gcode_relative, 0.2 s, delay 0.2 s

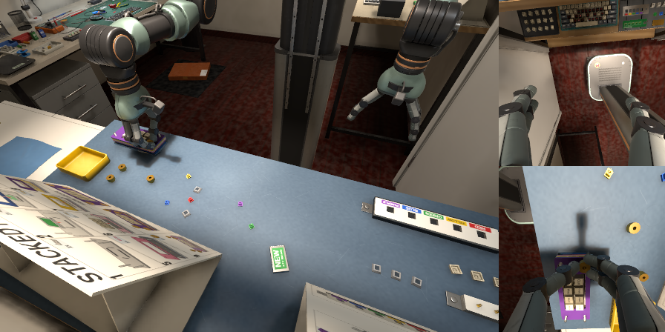R 416 -276 48, 0 0 -100, 100 2 0, 6, tips 0 -11 145, 12 11 146, -12 13 146. L 173 264 62, -1 -1 -100, -13 -99 1, 126, tips 0 75 145, 12 -74 147, -12 -74 147. Base. Camera 757 151 471, -61 -27 -75, -37 93 -3

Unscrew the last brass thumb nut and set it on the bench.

T1 G91 G1 X1.0 Y-0.9 Z0.9 A-0.1 B0.1 C24.5 S0.0
